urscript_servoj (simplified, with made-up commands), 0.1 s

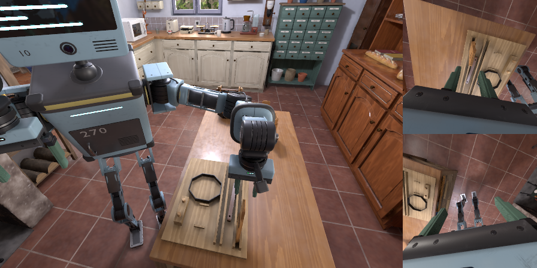R joints 127 27 -67 103 -70 115 -98, 418 -113 1185, 0 0 -100, 0 -100 0, 110. L joints 106 52 -66 81 82 -108 -5, 557 389 1036, -1 1 -100, -53 -85 0, 41. Torso joints 436. Base. Camera 836 159 1510, -75 26 -61, 34 94 -2
right: servoj([2.2118, 0.4798, -1.1698, 1.7934, -1.2268, 2.0051, -1.7072])
right: rq_move(0)
left: servoj([1.8495, 0.9009, -1.1441, 1.4135, 1.4319, -1.8878, -0.0799])
left: rq_move(161)
set_torso([0.436])
set_base([0.000, 0.000, 0.0000])

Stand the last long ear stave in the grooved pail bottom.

right: servoj([2.2141, 0.4786, -1.1686, 1.7935, -1.2249, 2.0056, -1.7048])
left: servoj([1.8819, 0.8364, -1.1786, 1.3327, 1.4185, -1.8668, -0.0954])
set_base([0.000, 0.000, -0.0002])
